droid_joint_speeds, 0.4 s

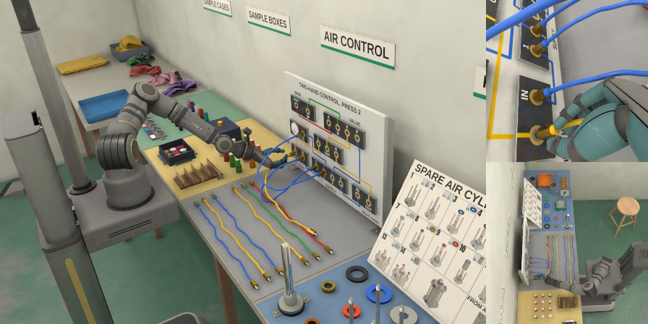R joints -60 71 -51 106 52 -16 144, 612 25 89, 99 7 -8, 0 -76 -65, 11, tips 12 27 104, 18 48 104, 3 53 105. Torso joints 580. Base. Camera -82 -1285 881, 33 81 -48, 89 -44 -12

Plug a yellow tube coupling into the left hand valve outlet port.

[0.03, -0.01, 0.02, 0.00, -0.03, -0.03, 0.01, 0.76, 0.000, 0.000, 0.000, 0.001, 0.012, 0.000, 0.000, 0.000, 0.000, 0.000, 0.000, 0.000, 0.000]
